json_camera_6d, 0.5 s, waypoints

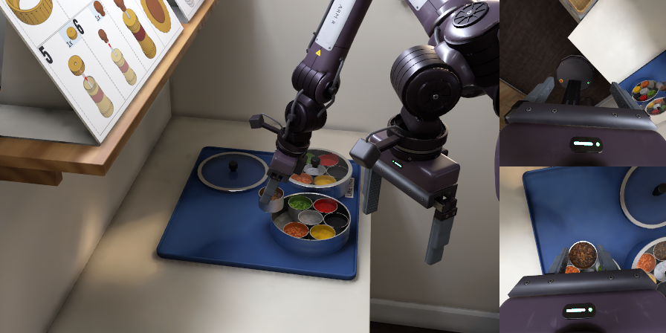R 42 52 1401, -34 75 57, 22 -53 82, 54. L 197 80 829, -1 84 54, -52 -46 72, 110. Base. Camera 908, 1 -84 -54
{"right": {"position": [0.042, 0.052, 1.401], "rotation": [-0.914, -0.404, -0.016, 0.220, -0.528, 0.820], "gripper": 0.054}, "left": {"position": [0.197, 0.080, 0.829], "rotation": [-0.857, 0.273, -0.438, -0.516, -0.463, 0.720], "gripper": 0.110}, "base": [0.000, 0.000, 0.000]}

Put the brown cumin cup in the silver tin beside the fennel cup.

{"right": {"position": [0.078, 0.059, 1.406], "rotation": [-0.924, -0.378, -0.054, 0.170, -0.533, 0.829], "gripper": 0.045}, "left": {"position": [0.197, 0.080, 0.829], "rotation": [-0.857, 0.273, -0.438, -0.516, -0.464, 0.720], "gripper": 0.110}, "base": [0.000, 0.000, 0.000]}
